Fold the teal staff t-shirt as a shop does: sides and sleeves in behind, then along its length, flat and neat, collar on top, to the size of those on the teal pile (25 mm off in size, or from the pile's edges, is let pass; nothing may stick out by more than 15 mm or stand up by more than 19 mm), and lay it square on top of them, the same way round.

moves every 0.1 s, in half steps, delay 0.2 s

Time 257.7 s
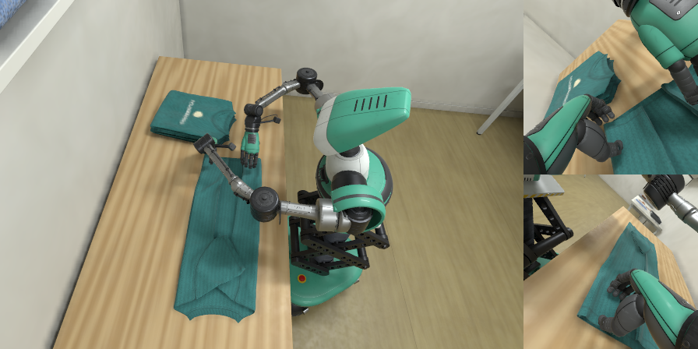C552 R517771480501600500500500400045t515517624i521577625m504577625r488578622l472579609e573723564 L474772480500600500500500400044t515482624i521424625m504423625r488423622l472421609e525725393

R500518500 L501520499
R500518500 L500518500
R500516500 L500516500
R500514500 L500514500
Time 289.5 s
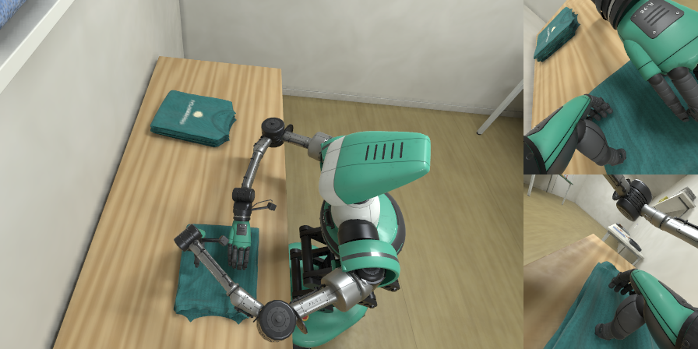C552 R511770367500595469500469405071t515503624i521589625m504589625r487590621l472591609e535732485 L474771368500596473500473404071t515496624i521411625m504410625r487410622l472409608e533723303

R500468503 L500470500501498501500
R500466514501502499500 L500468500503494500500
R499464530504506498500 L500464500506486500500
R500464544504510498500e519468535 L500464500510478501500
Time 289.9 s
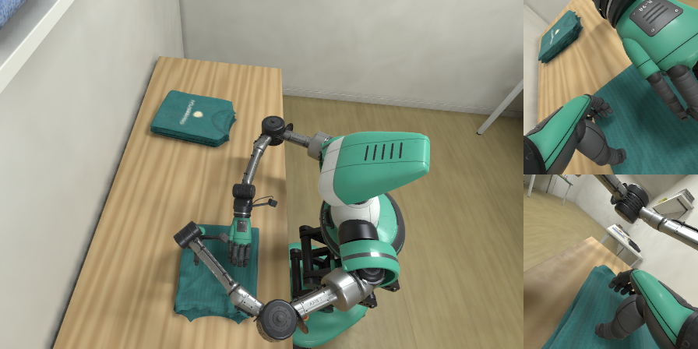C552 R511764367500595469500469405070t515504624i521589625m504589625r487590621l472591609e535730485 L473765367500596473501473404071t515496624i521411625m504410625r487410622l472409608e533720303

R497464555504514498500 L501464499513470501500
R498466562506516497500 L500468497513466501500
R497470567507516498500 L500472500511466503500
R496478562507514498500 L500478500510466504500
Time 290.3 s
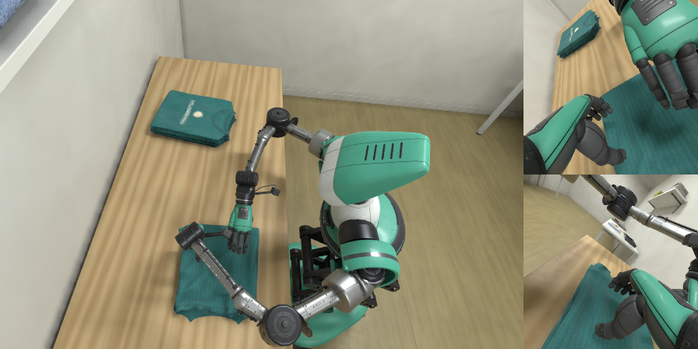C552 R511757377498596472492472404070t515504624i521589625m504589625r487590621l472591609e539724492 L474758367504598480518480404071t515496624i521411625m504410625r487410622l472409608e535718300

R494486555506512497500 L501484499509468503500
R493492551504512496500t500501500i500499500m500499500r500499500 L501488501509468503500t500499500i500501500m500501500r500501500e515490478
R488494550503512497500 L502490504509470503500
R484494551503512497500t500503500r500497500l501498501e530490523 L502492507506470503500t500496500r500503500l500502501
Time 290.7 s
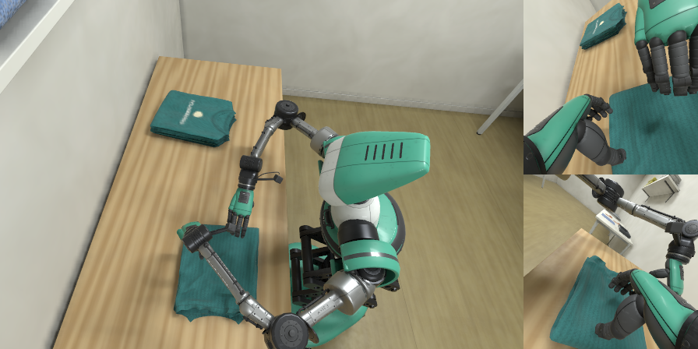C552 R510753390497597476482476405070t515504624i521589625m504589625r487590621l472591609e546722501 L474754368505599488541487410071t515496624i521411625m504410625r487410622l472409608e538718295

R480492550504512498500t501512500i500494500m500497500r500498500 L503492511506470503500t501487500i500506500m500503500
R477494550504514498500t500501500i500499500m500499500r500497500l500497501 L505492513506468503500t500498500i500501500m500500501r500503500l500503501
R476498549503514497500t500509500i500495500m500496500l500498500 L506494514506468503500t500491500i500506500m500504500
R471496547503512497500t499499500i500499500m500498500r500498500 L505494518506468503500t500502500i500502500m500504500r500503500l500503500
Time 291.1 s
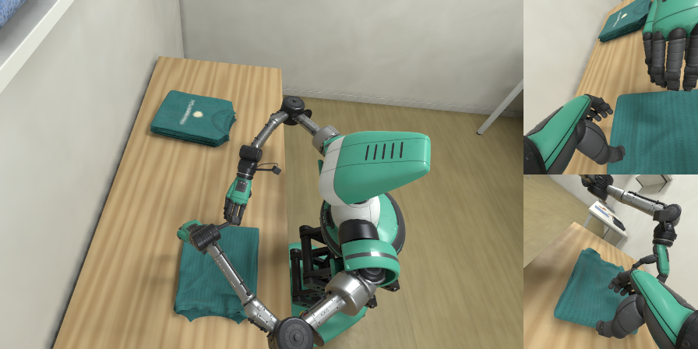C552 R506751400496598479473478406060t515511624i521585625m504587625r487588621l473589609e553720506 L474752370505600494560492420060t515488624i521414625m504412625r487413622l472410609e541715292

R468496547503512497500t500505500i500497500m500499500r500498500l500498500 L506494520504468501500
R467496546501512499500t500511499i500493500m500497500r500497500l500498500 L506494520504468501500t500502500i500501500m500503500r500503500l500502500
R467498546501514499500t500501500i500499500m500499500 L505494521503468503500l500501500
R466498545501514499500t500496500i500499500m500497500r500498500l500498500 L505498524504470504500t500498500m500501500r500502500l500502500
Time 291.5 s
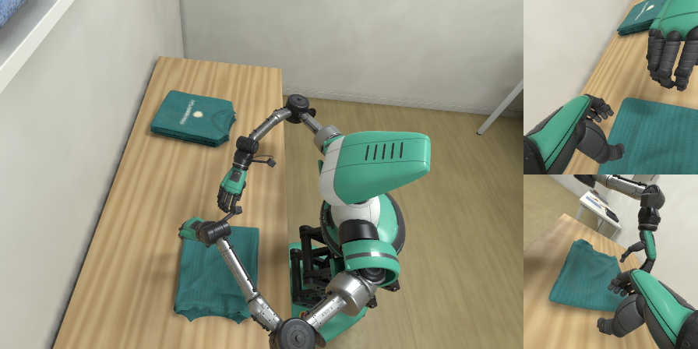C552 R500751411497598480464481409055t515514625i521583625m504585625r487585621l472587609e557720510 L475751373505600499577496436057t515489624i521417625m504416625r488416622l472414609e541714291

R464498543503512497500t500493500i500502500 L505498524504470504500t500491500i500505500m500502500
R464498543503512497500r500499500 L505498521503468503500t500497500i500502500m500501500
R466498542503512497500 L503498523503468503500t500502500i500499500
R464500540501512499500e507492504 L505498524503468503500i500498500
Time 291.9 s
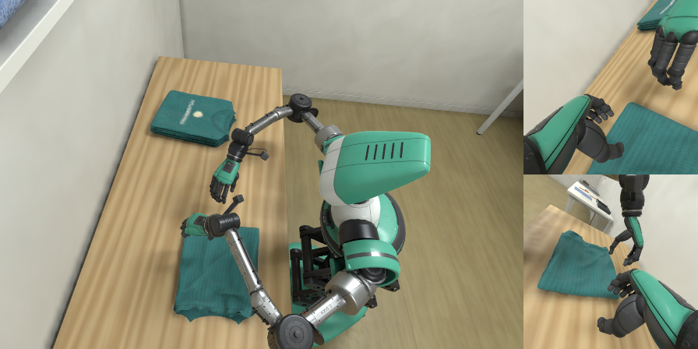C552 R493750420497598482455482412054t515513624i521581625m504582625r487583621l472584609e560720511 L476751378502600503589499455050t515484624i521420625m504418625r488418622l472416609e540713292

R463500539501512499500 L505498527503470503500
R461498538503512500500 L503498528503470503500
R461500538504512498500 L505502530502470504500e479488533
R458500538503512497500 L503500531502468504500e480486536
